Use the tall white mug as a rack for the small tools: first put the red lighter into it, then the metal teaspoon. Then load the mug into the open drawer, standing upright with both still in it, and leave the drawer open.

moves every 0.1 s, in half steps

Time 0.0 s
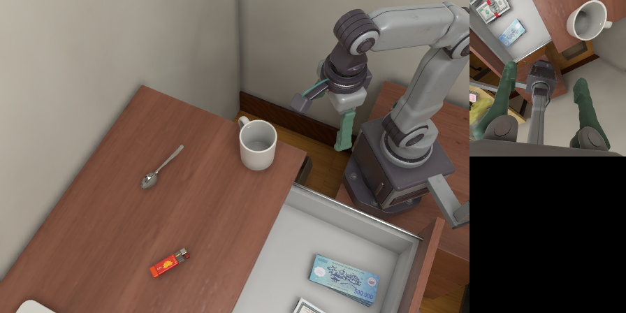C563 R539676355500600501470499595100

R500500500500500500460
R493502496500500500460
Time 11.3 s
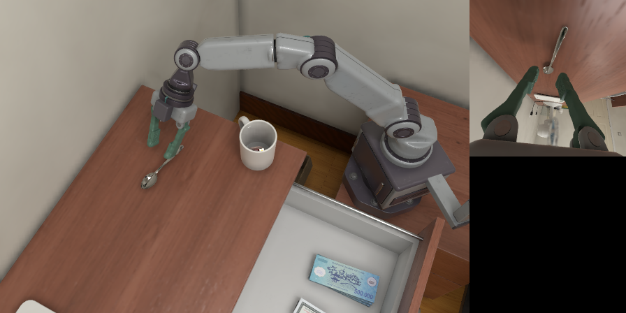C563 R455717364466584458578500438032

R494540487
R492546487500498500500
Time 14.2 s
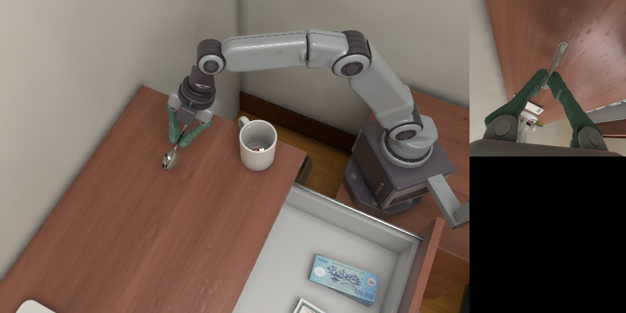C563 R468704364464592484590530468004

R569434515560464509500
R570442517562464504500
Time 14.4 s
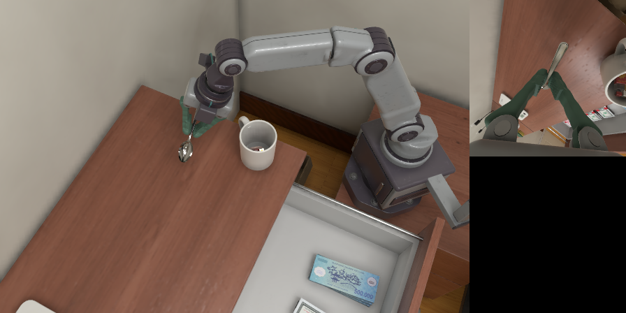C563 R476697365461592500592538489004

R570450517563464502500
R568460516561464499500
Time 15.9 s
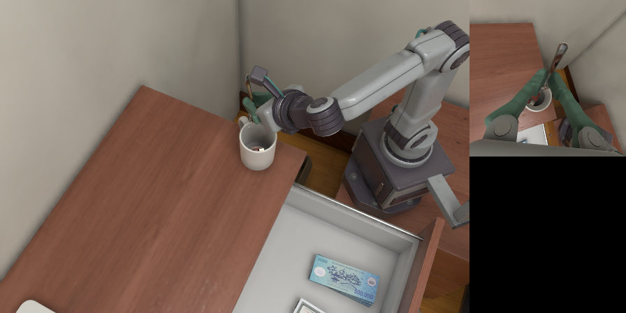C563 R504684372453566559578500563004

R508508494
R506522496
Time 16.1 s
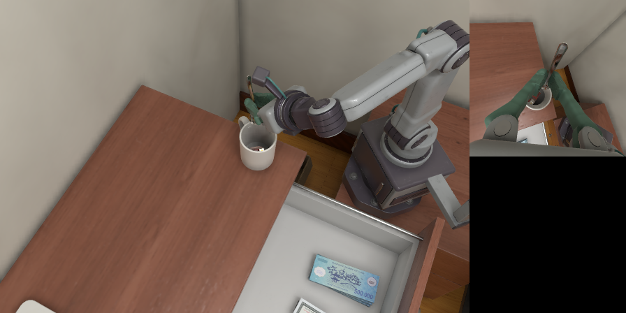C563 R505685371453566559578500563004

R503536497
R501548496
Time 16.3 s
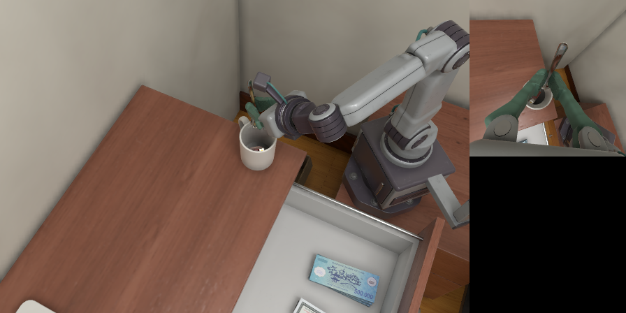C563 R506688371453566559578500563004

R501552496
R503552497
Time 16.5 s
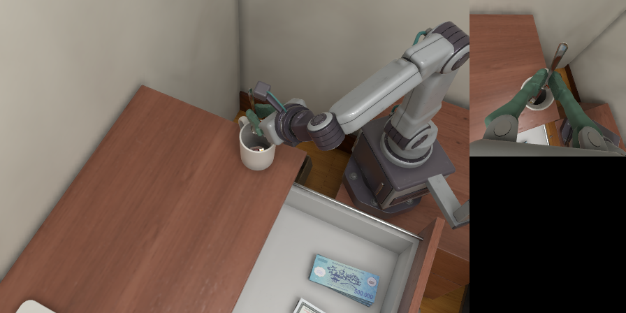C563 R506694371453566559578500563004

R503546499
R501540498500500500500
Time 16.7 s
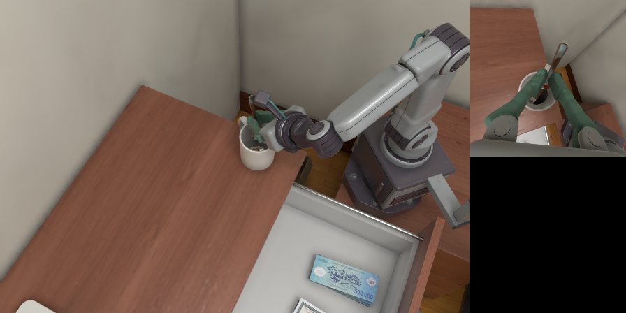C563 R506699370453566559578500563004

R501528498
R501518498
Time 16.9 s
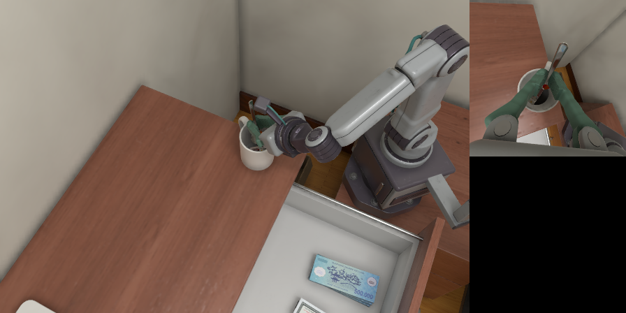C563 R506703370453566559578500563004

hold
hold
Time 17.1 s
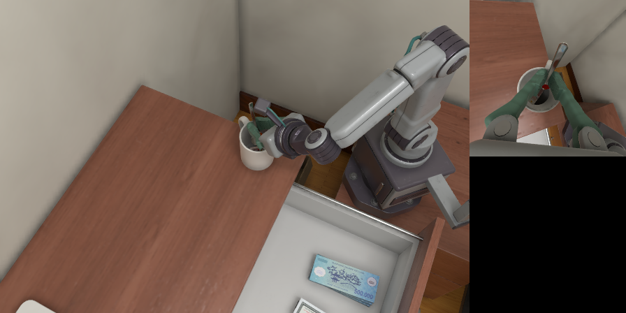C563 R506704370453566559578500563004

hold
R500500500500500500514
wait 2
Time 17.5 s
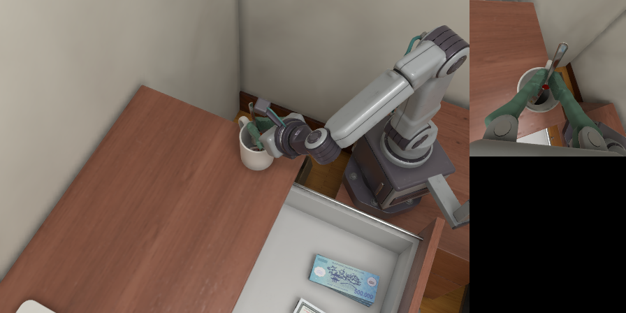C563 R506704370453566559578500563004

hold
hold
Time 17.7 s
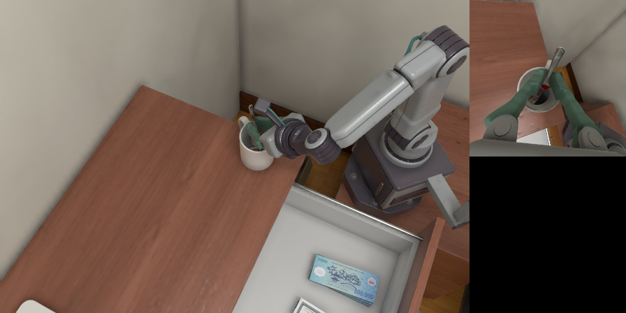C563 R506704370453566559578500563015

hold
R503494497
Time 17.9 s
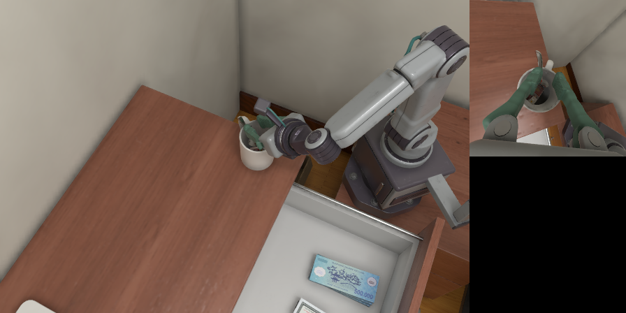C563 R506704370453566559578500563020

R507482492
R516466482
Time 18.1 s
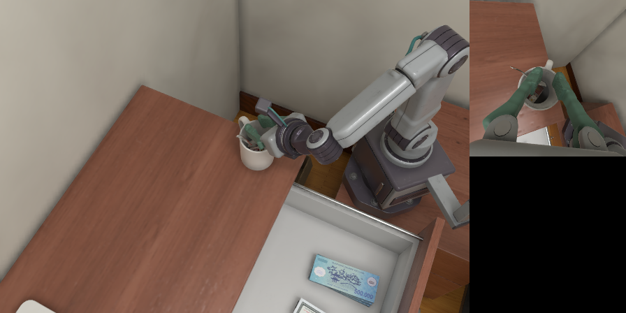C563 R507702369453566559578500563020

R525446470497496501500
R530440468495488503500
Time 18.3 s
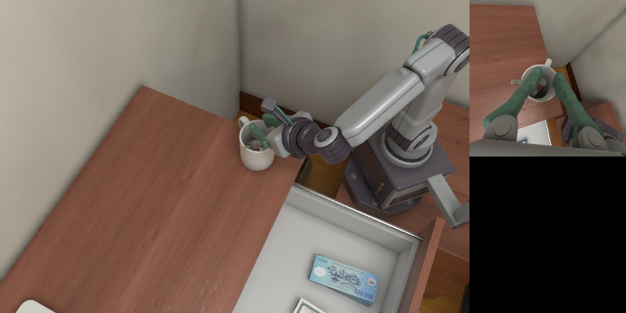C563 R509696366452566558577501564020

R535450472492478504500
R538480475493468502500
